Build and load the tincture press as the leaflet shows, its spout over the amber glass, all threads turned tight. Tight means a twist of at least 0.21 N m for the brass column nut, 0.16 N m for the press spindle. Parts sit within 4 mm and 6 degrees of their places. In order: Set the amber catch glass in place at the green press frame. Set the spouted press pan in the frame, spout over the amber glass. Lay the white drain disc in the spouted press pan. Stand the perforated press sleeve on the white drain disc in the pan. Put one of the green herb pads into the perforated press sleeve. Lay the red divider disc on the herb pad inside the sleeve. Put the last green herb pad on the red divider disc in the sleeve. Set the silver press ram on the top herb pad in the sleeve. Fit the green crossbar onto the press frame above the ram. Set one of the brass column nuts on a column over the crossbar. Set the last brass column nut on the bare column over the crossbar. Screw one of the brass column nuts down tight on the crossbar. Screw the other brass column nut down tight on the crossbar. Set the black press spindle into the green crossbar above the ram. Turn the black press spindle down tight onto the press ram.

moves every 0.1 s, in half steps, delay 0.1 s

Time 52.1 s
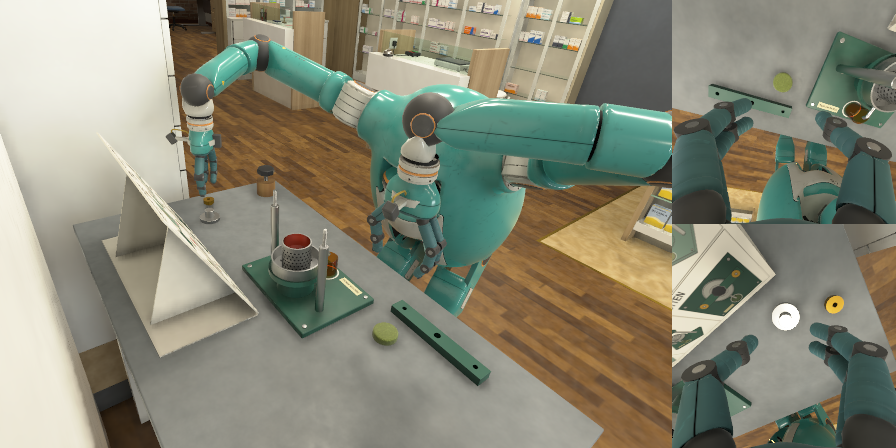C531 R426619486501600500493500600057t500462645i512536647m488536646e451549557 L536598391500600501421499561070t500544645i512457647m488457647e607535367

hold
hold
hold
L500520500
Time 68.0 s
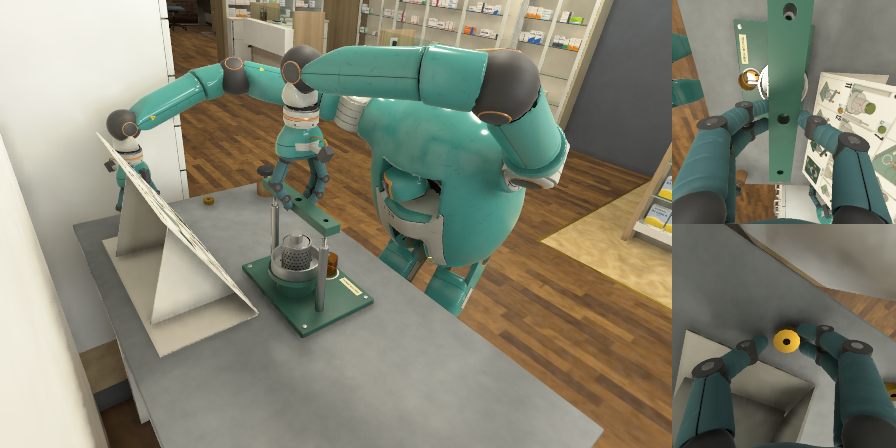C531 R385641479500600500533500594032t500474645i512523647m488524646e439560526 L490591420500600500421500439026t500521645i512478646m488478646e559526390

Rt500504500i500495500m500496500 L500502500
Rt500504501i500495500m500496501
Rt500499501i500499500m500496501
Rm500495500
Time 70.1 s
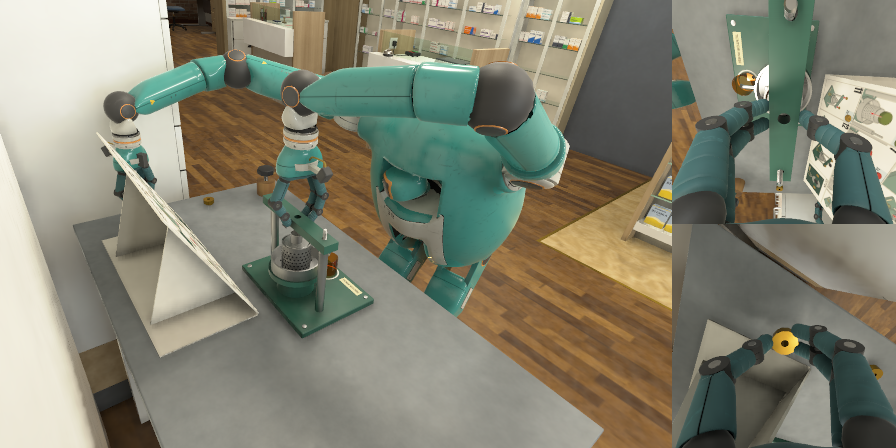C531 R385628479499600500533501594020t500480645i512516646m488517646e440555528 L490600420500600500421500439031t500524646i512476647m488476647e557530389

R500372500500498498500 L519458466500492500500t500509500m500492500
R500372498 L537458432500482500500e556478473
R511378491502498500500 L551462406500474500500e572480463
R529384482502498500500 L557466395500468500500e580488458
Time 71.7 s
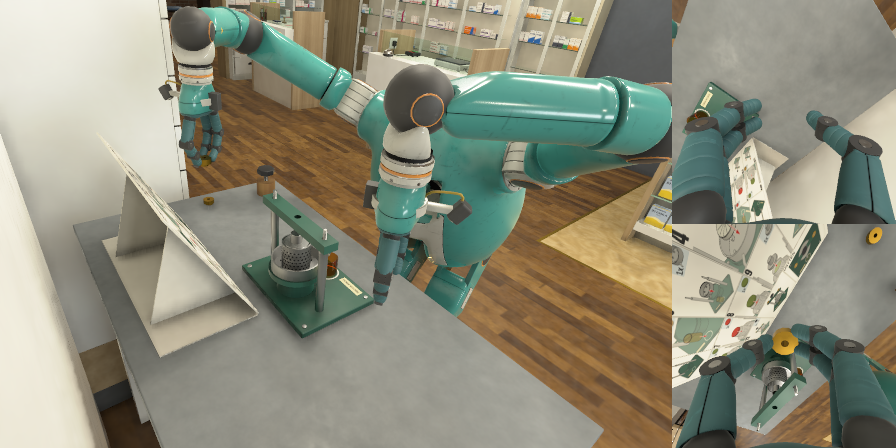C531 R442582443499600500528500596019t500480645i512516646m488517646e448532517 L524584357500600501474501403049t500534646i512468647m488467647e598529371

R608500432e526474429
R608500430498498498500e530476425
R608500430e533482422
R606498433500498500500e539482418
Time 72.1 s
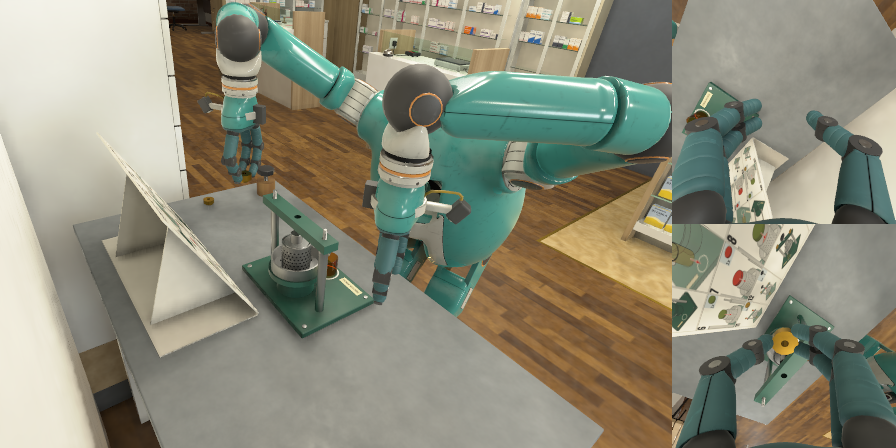C531 R466583428499600500527500596019t500480645i512516646m488517646e453527502 L524584357500600500474500403049t500534646i512468647m488467647e598529371

R606500432500498500500e548484416 L500500500
R608500432e554488416
R606502433e559492419
R602504435498498498500e563498422
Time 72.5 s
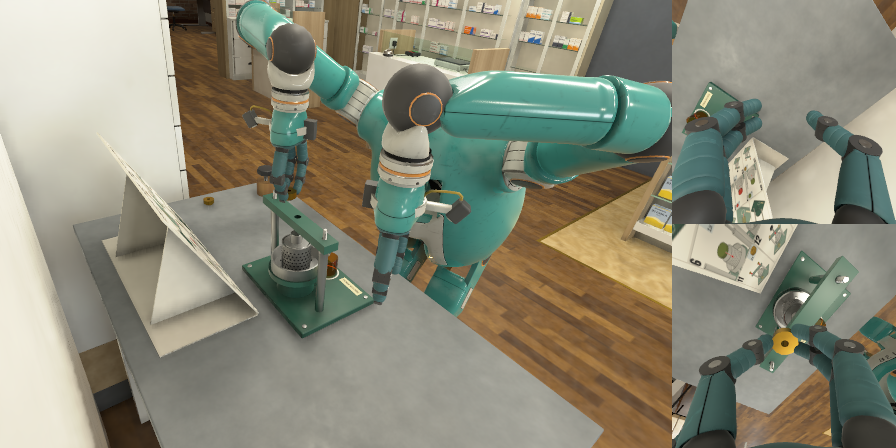C531 R489583413499600501526499597019t500480645i512516646m488517646e463524484 L524584357500600500474500403049t500534646i512468647m488467647e598529371

R582516448
R553528467
R526526483
R509514493500500500500
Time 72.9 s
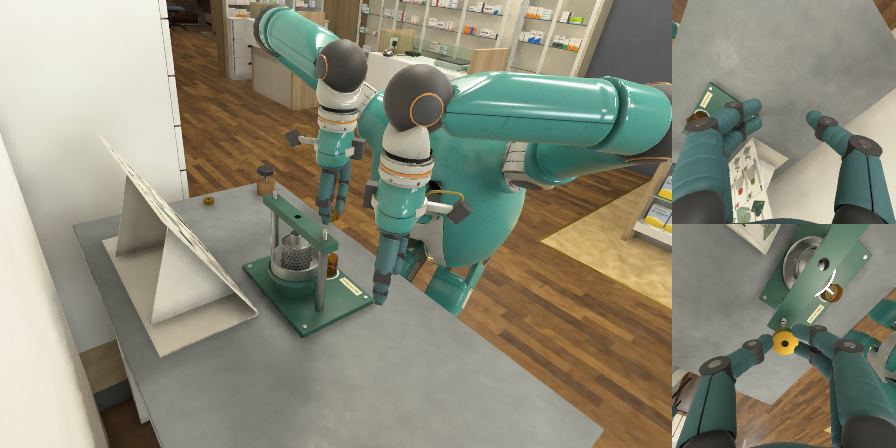C531 R506586402500600500525500597019t500480645i512516646m488517646e474524470 L524584357500600500474500403049t500534646i512468647m488467647e598529371

hold
hold
R496500501
R483506508
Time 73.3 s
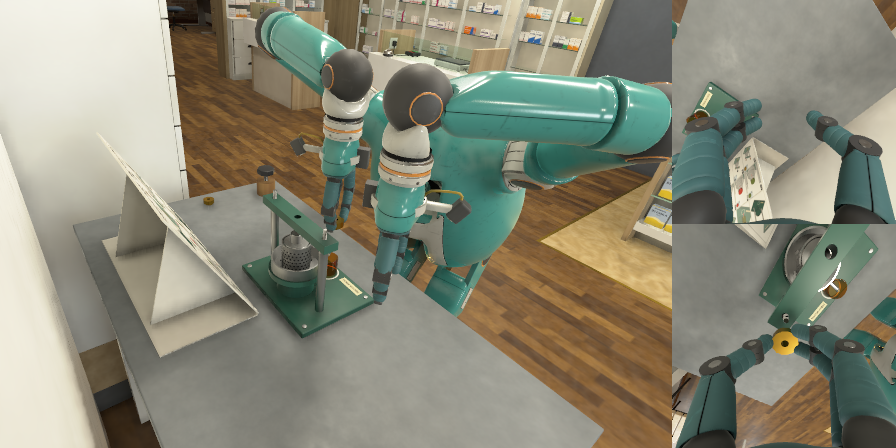C531 R508588401500600500525500597019t500480645i512516646m488517646e475525469 L524584357500600500474500403049t500534646i512468647m488467647e598529371

R472512512
R479514509
R494510503
R502510500
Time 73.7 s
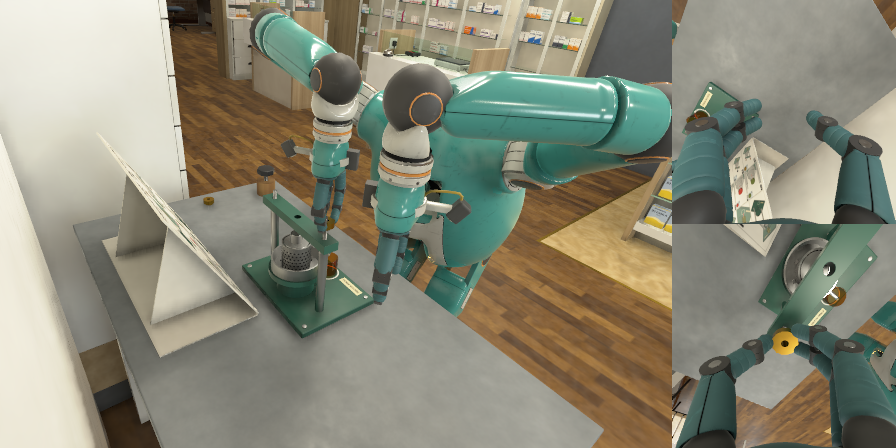C531 R503590403500600500525500597019t500480645i512516646m488517646e471526471 L524584357500600500474500403049t500534646i512468647m488467647e598529371

R502510500
R500508500
hold
R500500500
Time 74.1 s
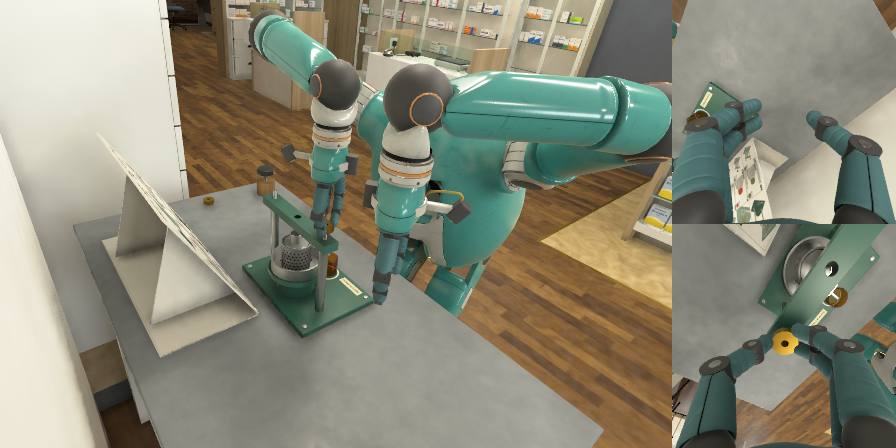C531 R504592403500600500525500597019t500480645i512516646m488517646e471527471 L524584357500600500474500403049t500534646i512468647m488467647e598529371

hold
R500500500
R498506500
R498512500
R500512500
R500510500
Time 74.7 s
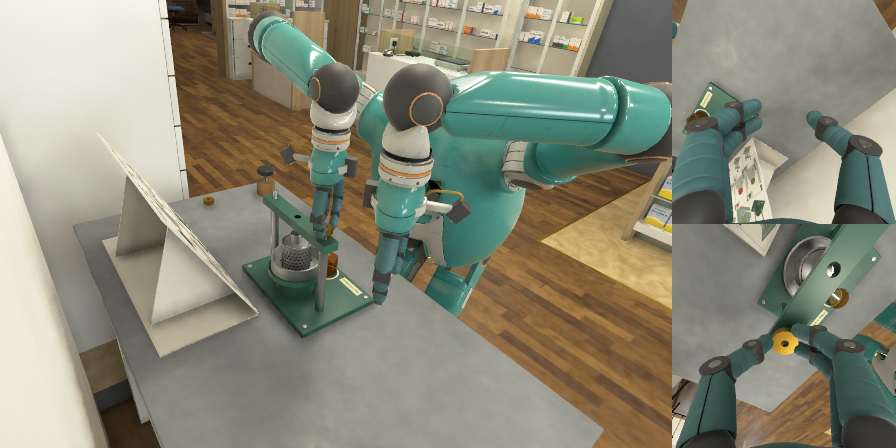C531 R503593403500600500525500597019t500480645i512516646m488517646e471527470 L524584357500600500474500403049t500534646i512468647m488467647e598529371

hold
hold
hold
Rt500512496i500490497m500490497 L503500504500486500500
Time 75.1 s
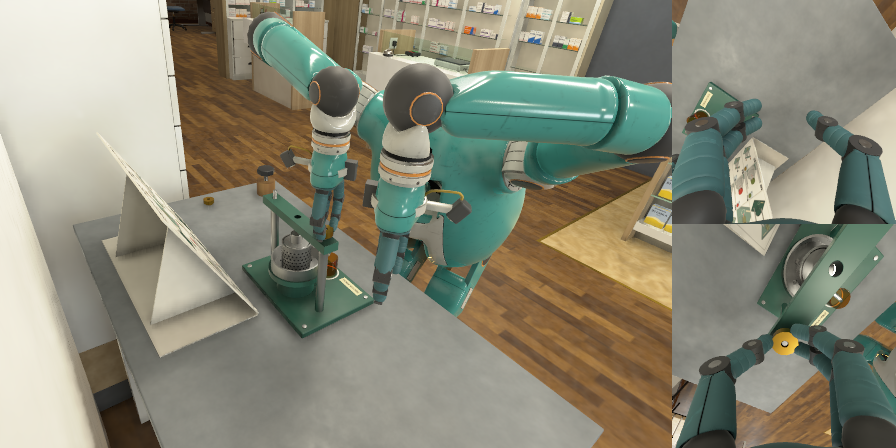C531 R503594403500600500525500597019t500480645i512515646m488517646e471528470 L524584357500600500474500403049t500534646i512468647m488467647e598529371

R500500500t500499500i500499500m500499500 L509500509500470500500e511488506
R500498500t500498500i500501500m500501500 L514500514500450500500
R498494502t500498500i500503500m500503500 L516500516500434500500
R491480505t500497500i500503500m500504500 L518500519502424500500
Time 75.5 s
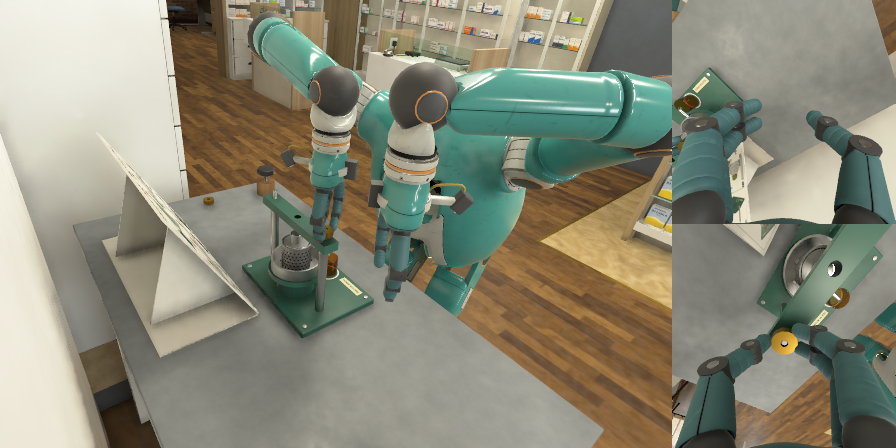C531 R503594403500600501525500597023t500477645i512517646m488519647e471528470 L526584360500600500501500400049t500534646i512468647m488467647e600527372

R478466511500498500500t500493500i500510500m500509500 L517500521502418500500
R446468529500494500500t500488500i500514500m500513500 L519500521500416500500e520498501
R411478549500492500500t500491500m500511500 L517500521500416500500
R391488558500492500500i500508500e443502577 L517500521502420500500
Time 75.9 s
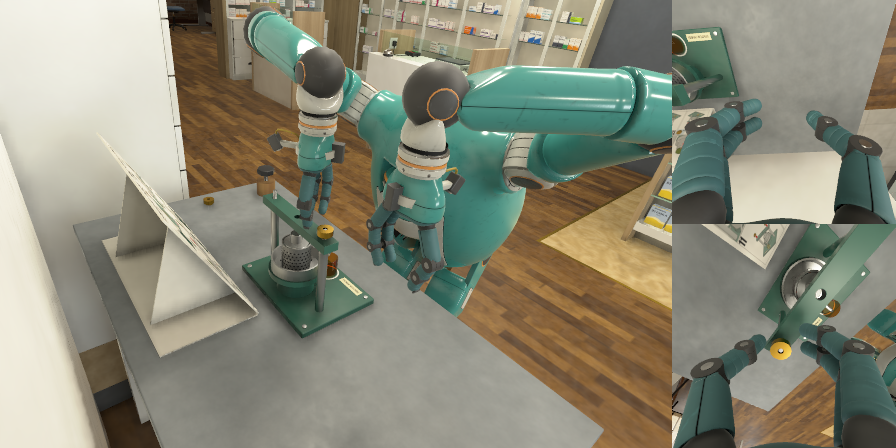C531 R495588408500600500522500597042t500469646i512527647m488529647e468526475 L530584364499600500558500418049t500534646i512468647m488467647e604526372

R387492561500490500500m500502500e447506580 L517500521502426500500
R387492563500490500500e451512580 L516500516502440498500
R387496563500490502500e457516579 L513500512500456498500
R385496563500488502500e464518576 L505500507500476500500
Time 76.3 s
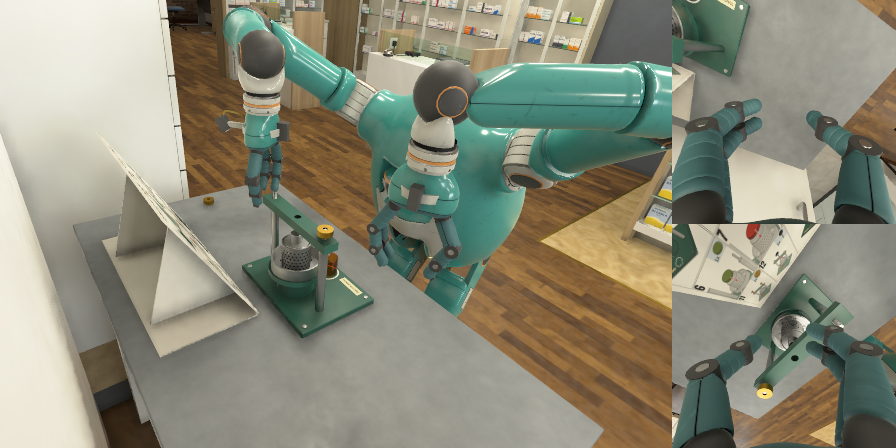C531 R471586421500600500516500599049t500466646i512532646m488533647e456528492 L534584368500600500590500455049t500534646i512468647m488467647e608524373

R385496561502488500500e471520569 L502500502
R385496561502488500500e475520563
R387498561500488500500e480520560
R385500561500488502500e483522554
